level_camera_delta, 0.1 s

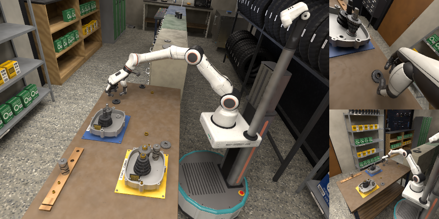R -266 791 1259, -4 100 -2, -90 -4 -43, 21, tips 24 36 155, 24 96 157, 9 62 105, -14 57 94, -30 55 85. Base. Camera 839, 6 57 82, 100 -10 0

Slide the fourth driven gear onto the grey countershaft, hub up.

R494517497500500500499t499500500i500500500m500500500r500500500l500500500 B500500500
